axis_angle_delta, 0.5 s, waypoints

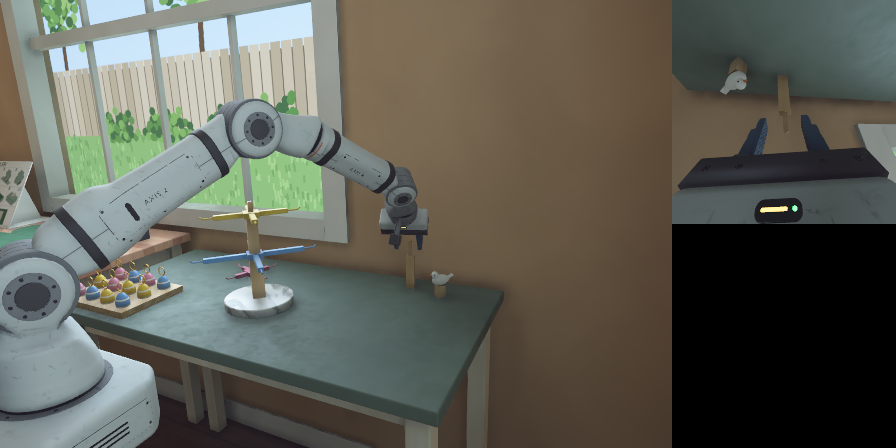R 819 -278 137, 62 14 -77, -23 97 0, 48. Camera -278 -691 487, 84 48 -24, 48 -88 -5

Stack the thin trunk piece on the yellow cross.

position: 5.8 1.6 -7.0; rotation: 0.00 -0.45 -0.89 0.9
